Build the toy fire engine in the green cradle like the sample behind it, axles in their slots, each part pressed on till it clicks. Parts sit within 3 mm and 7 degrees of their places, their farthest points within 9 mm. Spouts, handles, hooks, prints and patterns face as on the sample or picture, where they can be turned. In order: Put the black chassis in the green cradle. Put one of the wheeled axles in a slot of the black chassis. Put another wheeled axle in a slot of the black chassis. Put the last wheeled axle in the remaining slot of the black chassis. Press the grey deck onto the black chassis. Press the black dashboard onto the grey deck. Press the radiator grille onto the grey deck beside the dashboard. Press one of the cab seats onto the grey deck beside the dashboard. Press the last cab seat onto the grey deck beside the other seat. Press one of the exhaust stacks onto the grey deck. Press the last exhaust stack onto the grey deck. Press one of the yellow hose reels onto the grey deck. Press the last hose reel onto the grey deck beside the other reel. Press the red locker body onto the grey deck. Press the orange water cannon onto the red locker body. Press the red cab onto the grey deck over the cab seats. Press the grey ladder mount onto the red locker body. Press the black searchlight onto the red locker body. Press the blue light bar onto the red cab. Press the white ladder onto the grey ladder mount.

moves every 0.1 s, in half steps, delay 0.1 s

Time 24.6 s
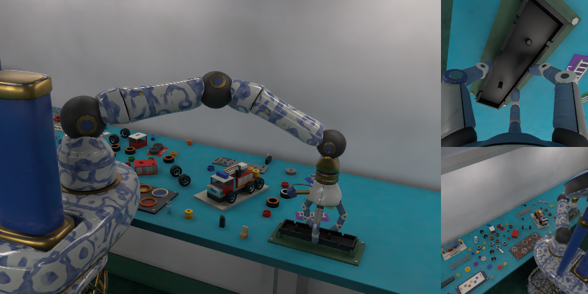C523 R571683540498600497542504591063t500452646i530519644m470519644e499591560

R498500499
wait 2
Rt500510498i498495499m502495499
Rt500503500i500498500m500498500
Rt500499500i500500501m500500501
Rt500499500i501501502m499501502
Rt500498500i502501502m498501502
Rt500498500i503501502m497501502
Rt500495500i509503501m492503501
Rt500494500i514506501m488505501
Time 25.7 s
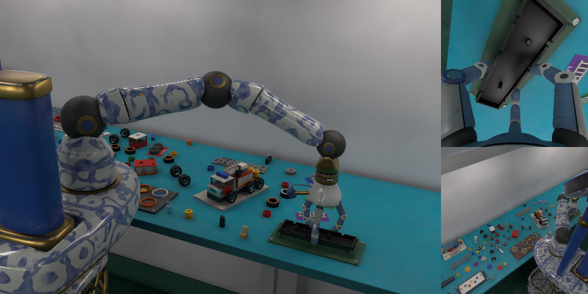C523 R571683540498600497542504591068t500449646i531521646m468521646e499591560

Rt500497500m488505500
Rt500500501i509504500m491504500
Rt500501500
Rt500501500m497501500
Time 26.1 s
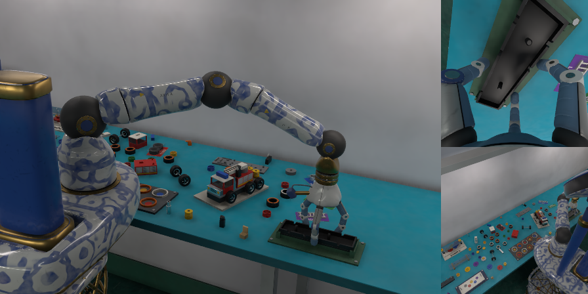C523 R571683540498600497542504591089t500445647i544526647m456526647e499591560

hold
R500498500
hold
Ri501500500
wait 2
R500486500
R500468500
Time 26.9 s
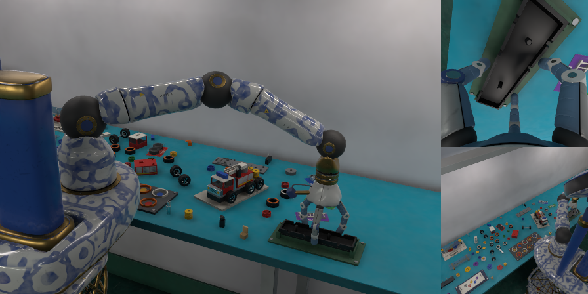C523 R571683540498600497542504591091t500446647i546527647m454527647e499591560

R496446502
R490428510t500497500i503502500m497502500e485456519
R473412528t500492500i508504500m492505500e469438538
R452410544t500487500i512507500m488507500e454422552
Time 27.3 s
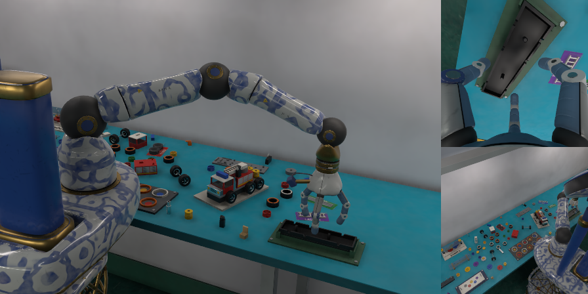C523 R571673541498600497542503591092t500446647i547527647m453527647e497584562

R432422563499498502500e438418564
R418440575499494502500e428422567
R411464583498490503500e420436568
R403482585498486503500e418444564
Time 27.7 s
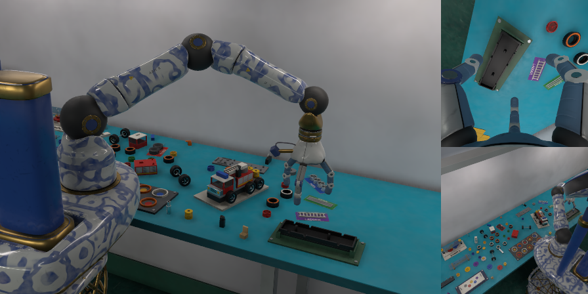C523 R558657553499600497540503591118t500433647i558533647m442533647e485567575

R401496586496482502500e415452557
R399500585496480502500e411456551
R397500584496478502500e413462545
R396500581496478502500e413464536
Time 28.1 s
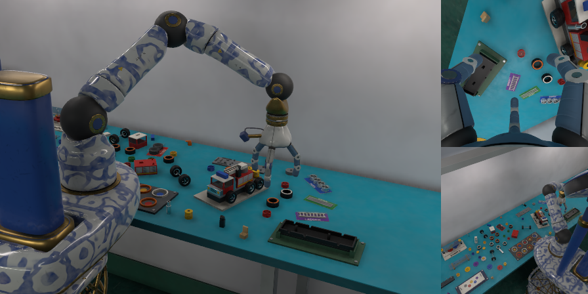C523 R538654570499600495529505595119t500433647i559534647m442534647e466556587

R396502579495476504500e411468528
R395500576495476504500e411472523
R393500575496476502500e410474518
R391500574496478502500e411476511
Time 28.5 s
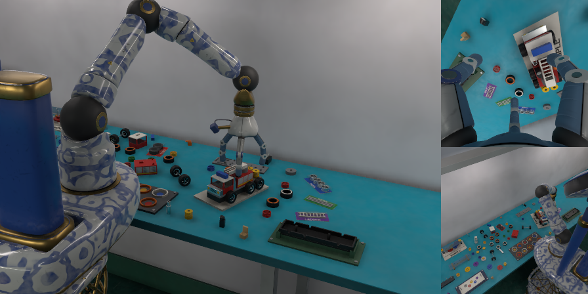C523 R516654587499600492513508599119t500433647i559534647m442534647e447549594

R392502570496478502500e412480505
R390502569496476500500e414482502
R388500568496476500500e414484497
R389498566496476502500e419488493
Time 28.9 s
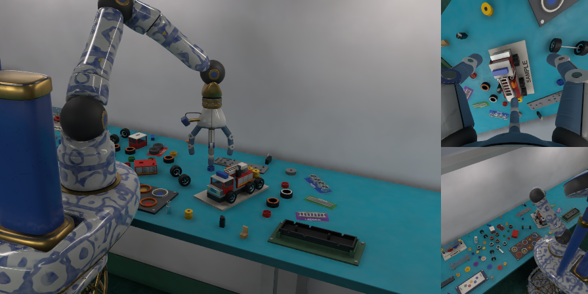C523 R493654602501599489496511599119t500433647i559534647m442534647e428544595

R387500565496478502500e423494491
R387500562497478501500e424496489
R386500559497478501500
R384500558496476500500
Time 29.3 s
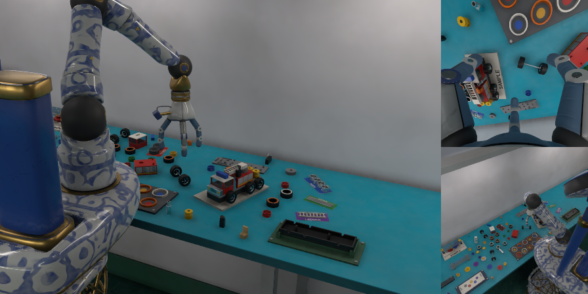C523 R470654615504599486479514597119t500433647i559534647m442534647e411542593

R382500557496476500500e433506485
R382500555497476501500e434510486
R384500551497478501500e439512486
R382500550497478501500e441514487
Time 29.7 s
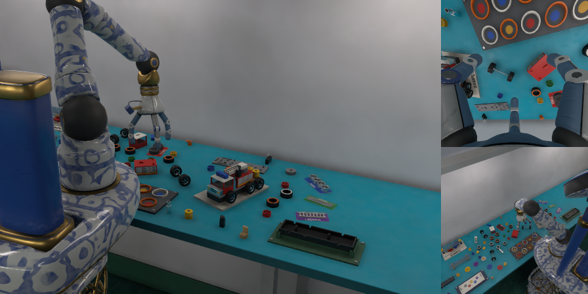C523 R445654627507599484463517591119t500433647i559534647m442534647e396543590

R383500549497478498500
R381500548497476498500
R379500547498476499500
R379498544498476499500e453528494
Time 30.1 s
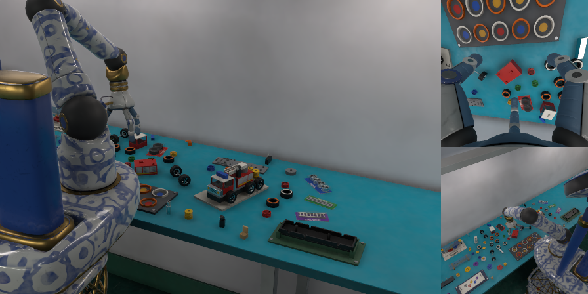C523 R420654638511598483449520583119t500433647i559534647m442534647e384547588

R378500541498478499500e452534496
R378504541498480499500e456538500
R381514540497484501500e459546507
R385528536499486502500
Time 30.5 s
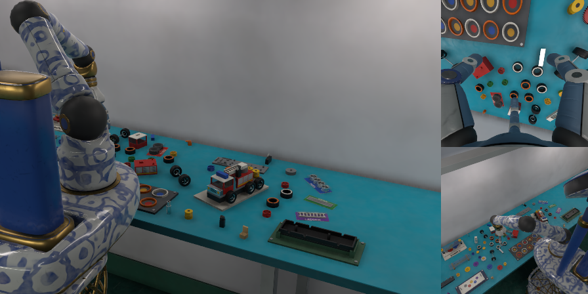C523 R395654647516597484436523574119t500433647i559534647m442534647e374554587

R400544531500492500500
R420556524502496501500
R447562516
R471558511501498503500
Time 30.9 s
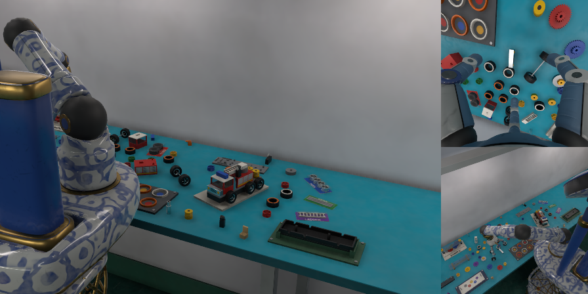C523 R373663653518597484432524569119t500433647i559534647m442534647e366566591

R488544505
R498528503
R500514500
hold
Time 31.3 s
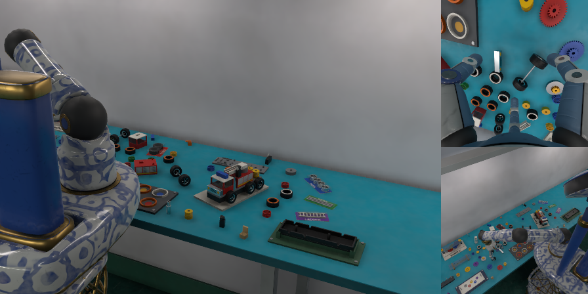C523 R369673655517597484431523568119t500433647i559534647m442534647e365573594

hold
hold
R502514501e493514501
R502530501
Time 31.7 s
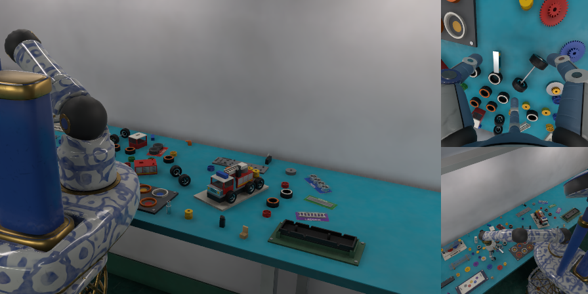C523 R369673655516597484431523568119t500433647i559534647m442534647e365573594

R502538501
R502536501
R500528500
R500520500
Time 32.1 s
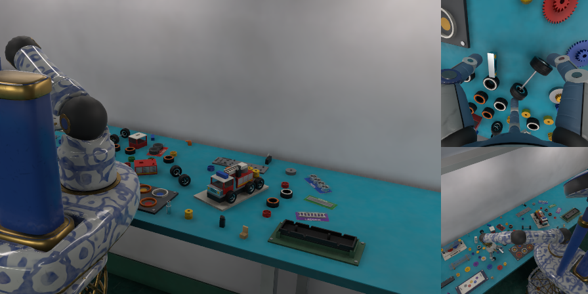C523 R369681655517597484431523568119t500433647i559534647m442534647e364578595

R500510500
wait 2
Rt500504500i498499500m502499500
Rt500507500i497498500m504498500
Rt500506500i497498500
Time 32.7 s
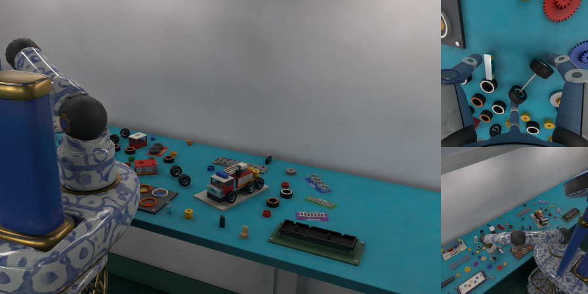C523 R369683655517597484431523568118t500433647i558534647m442534647e364579596

Rt500503500i496498500m504498500
Ri496498500m503498500
Rm503498500
Rt500497500i499500500m501499500
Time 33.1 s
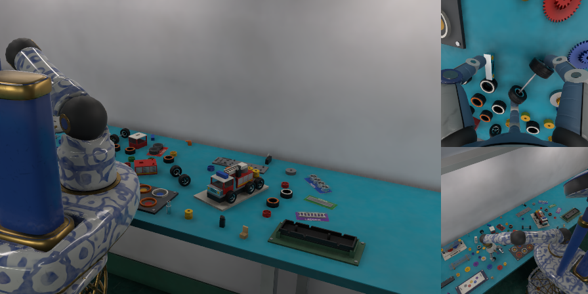C523 R369683655517597484431523568108t500439647i554531647m446531647e364579596

Rt500501500i495497500m506497500
Rt500507501i488493501m513493501
Rt500514501i481489500m519489500
Rt500511500i482491500
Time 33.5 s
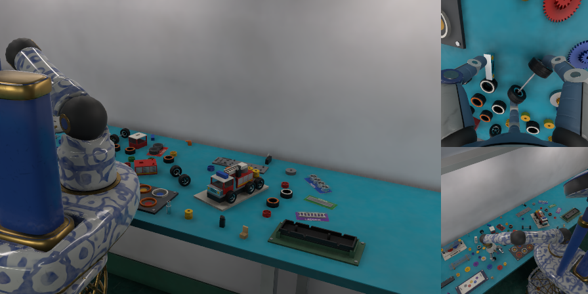C523 R369683655517597484431523568101t500442647i553528647m449528647e364579596

Rt500495499i500504499m499504499
Rt500491499m497507499
Ri502507499m497508499
Ri501505499m498505499
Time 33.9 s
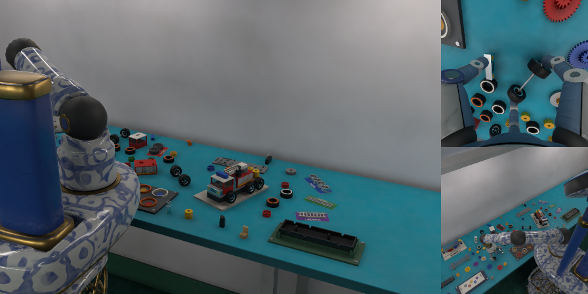C523 R369683655517597484431523568102t500442647i552529647m448529647e364579596

Ri500501500m500501500
Ri500499500m501499500
R502494501
R503480499i499498500
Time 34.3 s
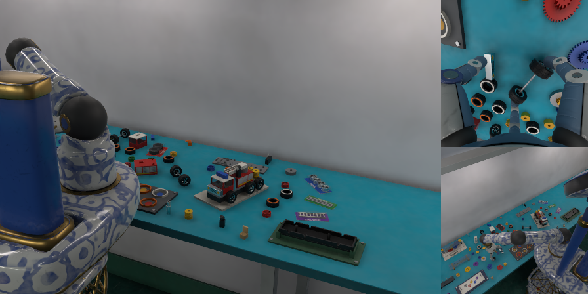C523 R369683655517597484431523568106t500440647i553531646m447531646e364579596

R505462498m502499501
R514438496i498499501m502499501
R529420493i498499501
R551406487501502498500m502499500e517432475
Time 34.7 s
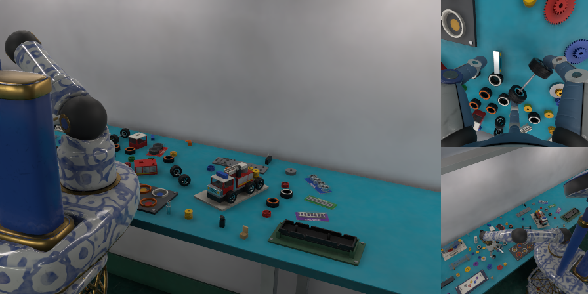C523 R371673655516597484431523568105t500440647i553530646m447530647e365574594

R574406482501504498500e523428472
R593416477500510500500i498499500m502499500e533432478
R610432473498520499500i497499500e541438484
R619450469498532499500e542452494
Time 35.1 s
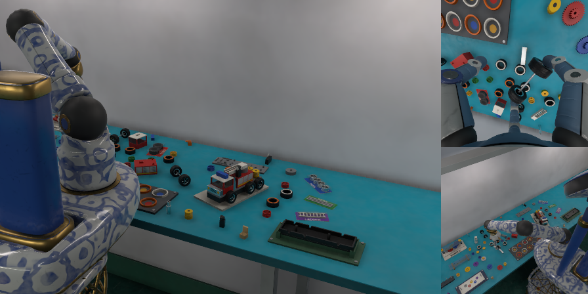C523 R387655651515598485434522572104t500440647i553530647m448530647e370558588

R624466464498542499500e543464501
R627482462498550499500e545474510
R628494457498556499500i497500500e546482517
R625500454498560499500e545490521
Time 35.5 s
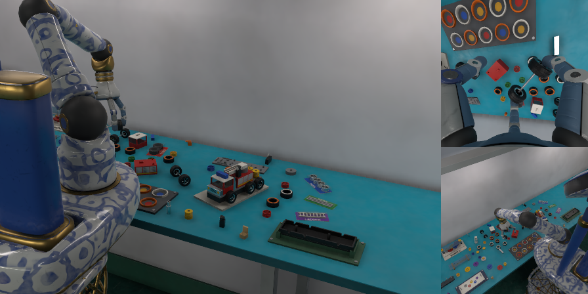C523 R413649643509598480460522589104t500440647i552529647m448530647e380550588

R624500451498560499500e549494523
R624500448498558499500i498500500e552496525
R623500445500558500500e557498525
R622500443500560500500m502500499e560500527
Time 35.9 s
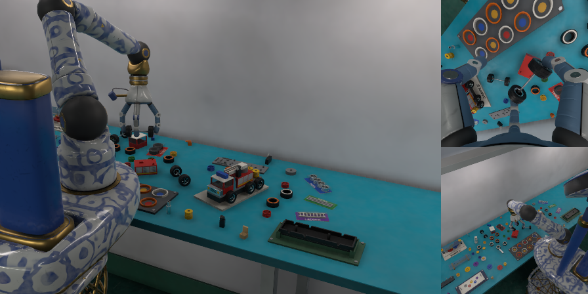C523 R439649632500597477502523597104t500440647i552530647m448530647e391548593

R620498439498560499500e565504528
R616498437498558499500e570506526
R615500434501558498500i498500500m502500500e576510525
R616500430501558498500e581514523
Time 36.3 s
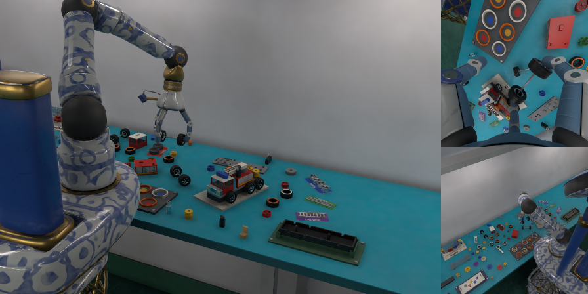C523 R464649619490597480543523587104t500440647i552530647m448530646e405548598

R615500427498560499500e588516520
R611500425498560499500m502500501e592520516
R610500424500558500500e595522510
R607498420501558498500i499500500e598522502
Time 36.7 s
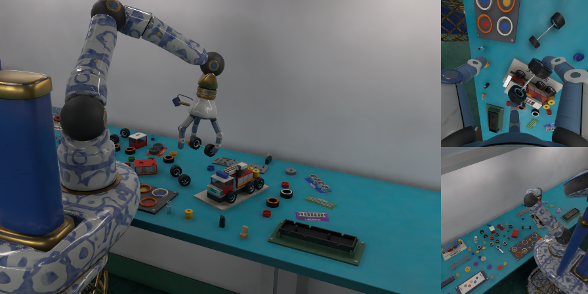C523 R487649604482597486576523561104t500440647i552530647m448530646e424551602

R606498418499558497500e602524494
R604500414498558499500e605528486
R602500413500560500500e605530477
R600500409501560498500e604530467
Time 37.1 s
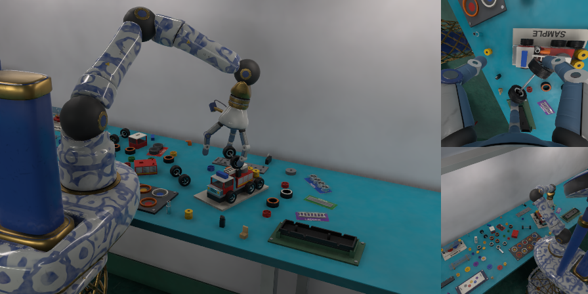C523 R509649587478597494594523523104t500440647i552530647m448530647e446557601

R596500407501558498500e602532459
R595504405499558497500
R591516404498554499500
R586534406500546500500
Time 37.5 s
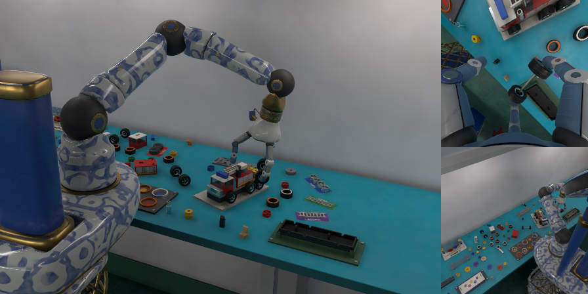C523 R529650567477597504596523482104t500440647i552530647m448530647e468564592

R576550414501534498500e582556441
R562564427499522497500m502499500
R547570446499514497500
R530568467
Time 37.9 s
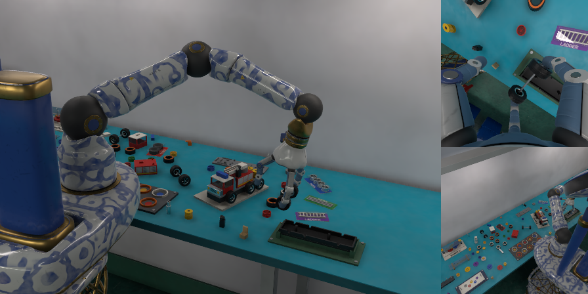C523 R544661550478597509589523460104t500440647i552530647m448530647e486575579

R516560484
R506542494
R501526498
hold
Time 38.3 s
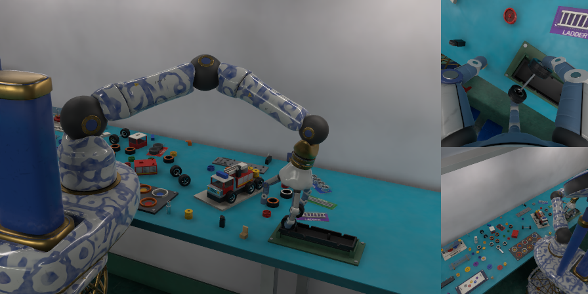C523 R547672547479597509588523459104t500440647i552530647m448530647e492583574

hold
Ri499500500m501500500
hold
R500500500
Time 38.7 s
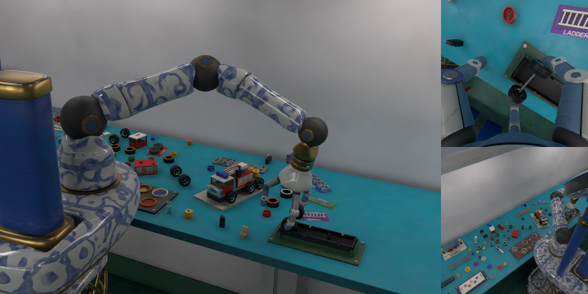C523 R547673547479597509588523459104t500440647i552530646m448530647e492584574

R500504500498500499500
R500506500
R500508500i499500501
R500508500
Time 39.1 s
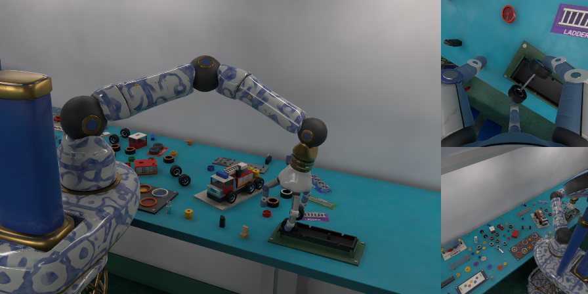C523 R547674547480598508588522459104t500440647i552530646m448530647e492584575

R500512500
R500516500e502518505
R500520500e502518504
R500520500
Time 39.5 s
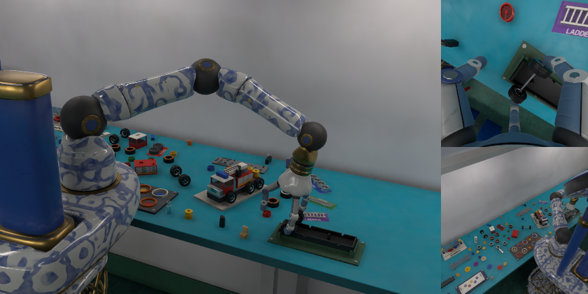C523 R547677547480598508588522459104t500440647i552530647m448530647e492586575

R500518500i499499499
R500516500
hold
hold
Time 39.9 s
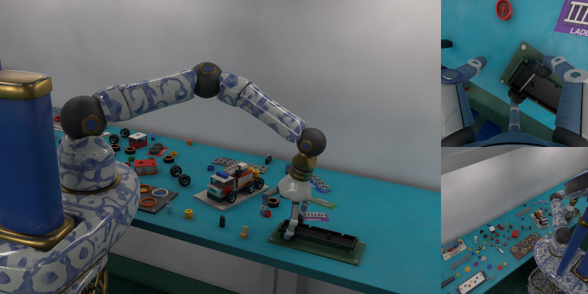C523 R547681547480598508588522459104t500440647i552530646m448530647e493588575

Rm501501500
hold
hold
hold
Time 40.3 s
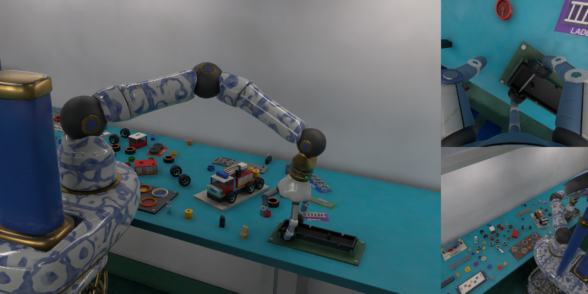C523 R547680547480598508588522459104t500440647i552530646m448530647e493589575

Rt500497500i501502500m498502500
Rt500492500i506505500m493505500
Ri507505500m492505500
Rt500495500i505503500m495502500
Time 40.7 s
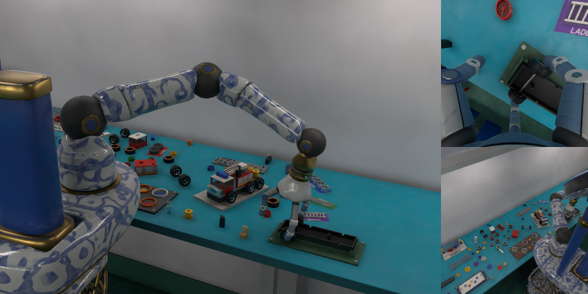C523 R547680547480598508588522459113t500435647i555532646m444533647e493589575

hold
hold
hold
hold
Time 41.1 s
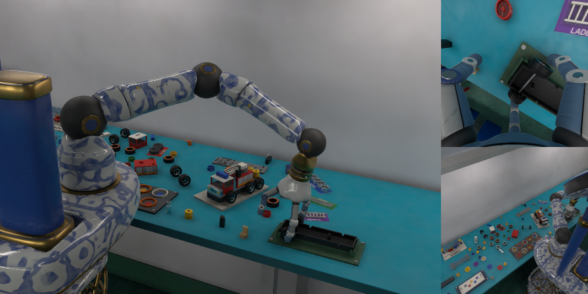C523 R547680547480598508588522459119t500432647i558534646m441534647e493589575

hold
hold
hold
hold
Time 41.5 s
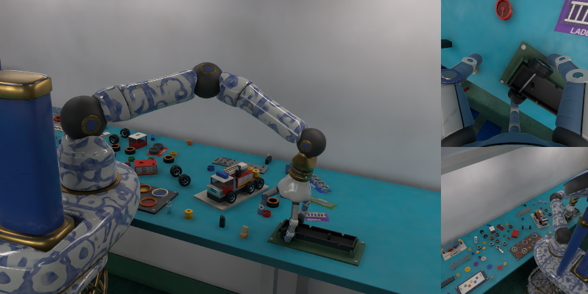C523 R547680547480598508588522459119t500432647i558534646m441534647e493589575

hold
R500486500
R500468500
R496444502
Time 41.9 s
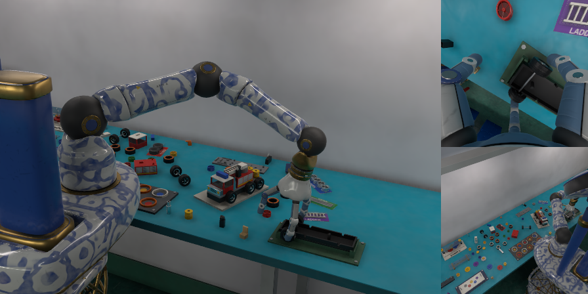C523 R547679547480598508589522459119t500432647i558534646m441534647e492588575

R492424507
R473410524e465444529
R452408544499496502500e446438547
R431420564499490502500e427434560
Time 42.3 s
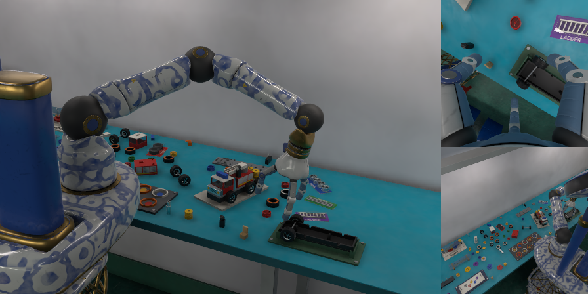C523 R544662550480598508589521459119t500432647i558534646m441534647e488578578

R418440575499482502500e416438563
R409466584499474502500e409450563
R403484590499468502500e404460560
R402496592499466502500e400466554
